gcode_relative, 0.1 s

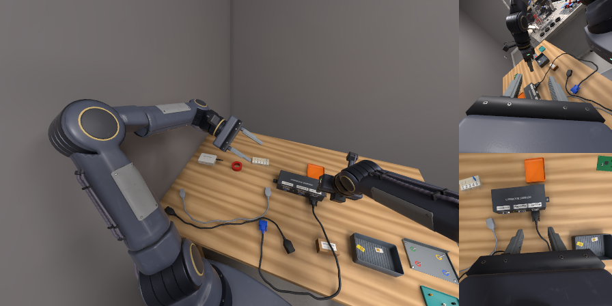R 527 -82 190, 42 7 -90, 18 -98 0, 51. L 438 187 340, 6 -93 -36, -75 20 -63, 55. Camera 43 43 734, 61 36 -70, 51 -86 0

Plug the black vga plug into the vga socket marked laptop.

M2
